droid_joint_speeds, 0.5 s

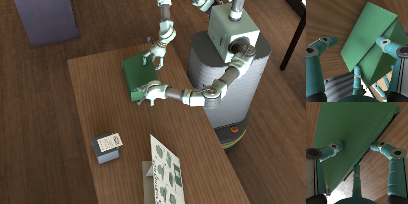R joints 127 8 -126 110 -105 65 81, 500 -19 126, 38 -2 -92, -92 4 -38, 66, tips 0 -42 147, 34 20 147, -35 20 146. L joints 93 41 -98 79 -78 78 -25, 571 160 83, -2 -58 -82, 85 -44 29, 91, tips 0 53 147, 46 -26 146, -48 -26 147. Torso joints 247. Base. Camera 906 1322 1586, -18 -58 -80, -96 29 1

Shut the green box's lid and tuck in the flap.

[-0.19, 0.02, 0.09, -0.41, 0.55, 0.35, -0.76, 0.55, 0.000, 0.000, 0.000, 0.003, 0.005, 0.000, -0.001, 0.003, 0.001, 0.00, 0.01, 0.00, 0.01, 0.00, 0.00, 0.01, 0.47, 0.000, 0.000, 0.000, 0.000, 0.000, 0.000, 0.004, -0.001, 0.000, 0.000, 0.000, 0.000, 0.000]
